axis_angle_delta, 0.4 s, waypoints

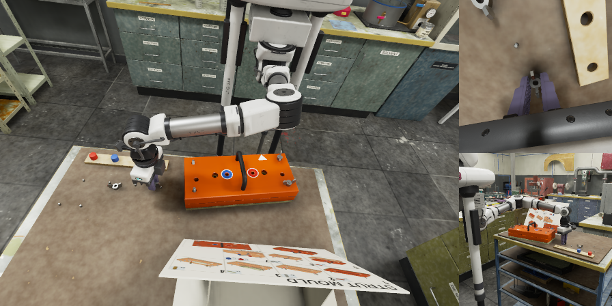R 680 -365 26, 0 0 -100, -99 13 0, 17. Base. Camera 1061 -173 649, -65 5 -76, -4 99 10

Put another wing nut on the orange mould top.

position: 1.7 4.9 6.6; rotation: -0.01 0.02 1.00 20.3; gripper: 0.0
base: 0.0 0.0 0.0
